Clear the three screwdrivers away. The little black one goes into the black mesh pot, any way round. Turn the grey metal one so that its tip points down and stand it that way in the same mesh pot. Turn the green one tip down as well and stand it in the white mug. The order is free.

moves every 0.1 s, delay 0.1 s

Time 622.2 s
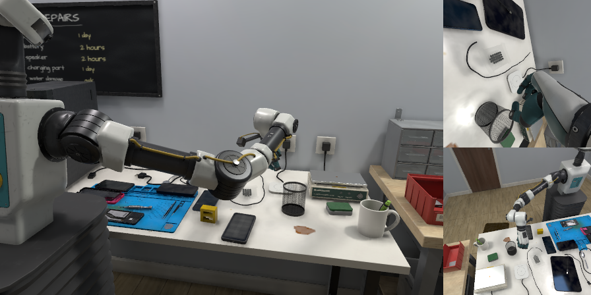C517 R544600514542590492473521594010t518529606i517565608m506544574r490540566l479539560e504570427

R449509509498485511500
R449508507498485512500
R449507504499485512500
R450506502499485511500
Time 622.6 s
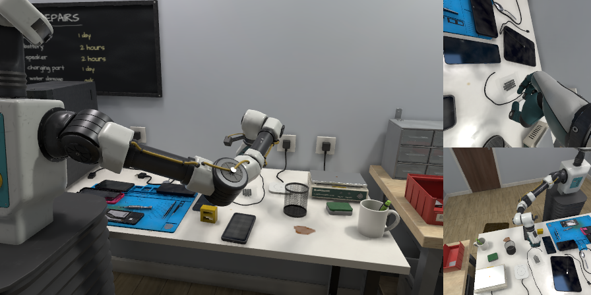C517 R523605518529596498450517585010t518529606i517565608m506544574r490540566l479539560e501576430

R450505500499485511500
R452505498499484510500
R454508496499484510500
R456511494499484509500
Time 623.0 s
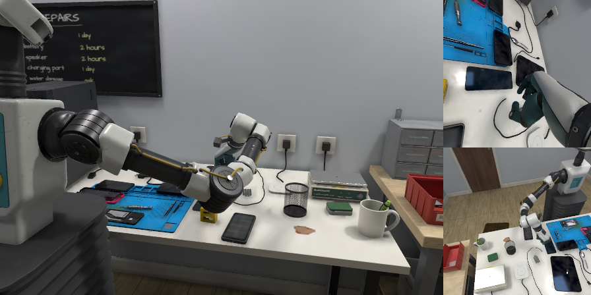C517 R502608517515599501430510570010t518529606i517565608m506544574r490540566l479539560e498582431

R458514492499484509500
R460514490500483509500
R460514489500483509500
R460513488501483509500
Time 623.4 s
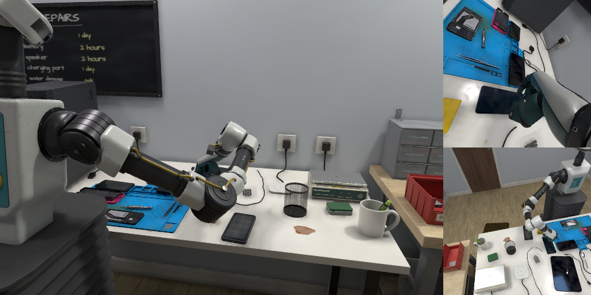C517 R485615514502600503414500551010t518529606i517565608m506544574r490540566l479539560e494589431

R460512487501484510500
R463511486501485510500
R466511487502485509500
R472513488502488508500
